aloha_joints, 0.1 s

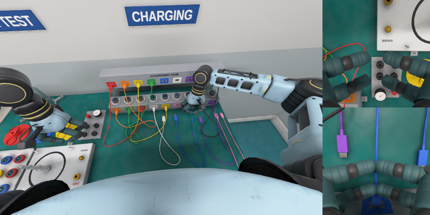R joints 80 52 -96 105 93 -84 -38, 399 -200 816, -24 6 -97, 1 100 6, 0, tips 19 -8 107, 19 6 107, -19 7 107, -19 -7 108. L joints 102 92 -95 140 104 -102 -40, 268 302 945, -20 0 -98, 0 100 0, 14, tips 19 15 109, 19 -15 109, -19 -15 109, -19 15 109. Torso joints 644. Base. Head -6 57. Camera 120 -7 1331, 54 -5 -84, -10 -100 0
[1.779, 1.602, -1.661, 2.446, 1.813, -1.782, -0.700, 0.13, 0.019, 0.015, 0.109, 0.019, -0.015, 0.109, -0.019, -0.015, 0.109, -0.019, 0.015, 0.109, 1.388, 0.916, -1.669, 1.836, 1.630, -1.470, -0.661, 0.00, 0.019, -0.008, 0.107, 0.019, 0.006, 0.107, -0.019, 0.007, 0.107, -0.019, -0.007, 0.108, 0.644, 0.000, 0.000, 0.000, -0.099, 1.001]

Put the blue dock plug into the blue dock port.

[1.780, 1.604, -1.660, 2.449, 1.814, -1.782, -0.700, 0.12, 0.019, 0.015, 0.109, 0.019, -0.015, 0.109, -0.019, -0.015, 0.109, -0.019, 0.015, 0.109, 1.389, 0.914, -1.668, 1.833, 1.632, -1.472, -0.663, 0.12, 0.019, -0.015, 0.109, 0.019, 0.015, 0.109, -0.019, 0.018, 0.108, -0.019, -0.017, 0.109, 0.644, 0.000, 0.000, 0.000, -0.098, 1.001]
